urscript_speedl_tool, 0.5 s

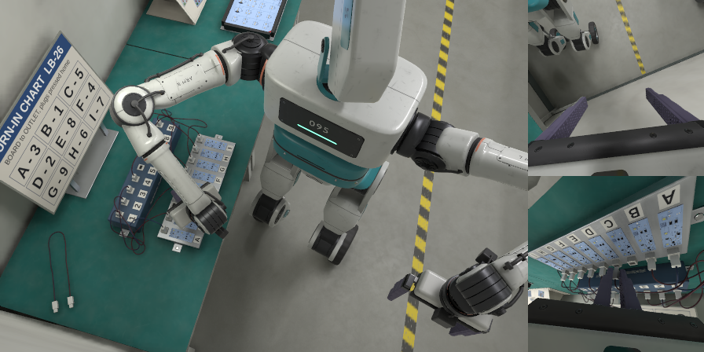R -222 1123 474, -45 71 55, -77 1 -64, 14. L 351 924 123, 0 100 0, 86 0 -51, 128. Base. Camera 1183, 2 91 42, 100 -2 0

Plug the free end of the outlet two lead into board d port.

speedl(in_tool([0.015, 0.000, 0.013, 0.00, 0.00, 0.00]), a=5) # right
rq_move(255) # right
speedl(in_tool([0.000, 0.000, 0.000, 0.00, 0.00, 0.00]), a=5) # left
rq_move(0) # left
set_base([0.000, 0.000, 0.000])
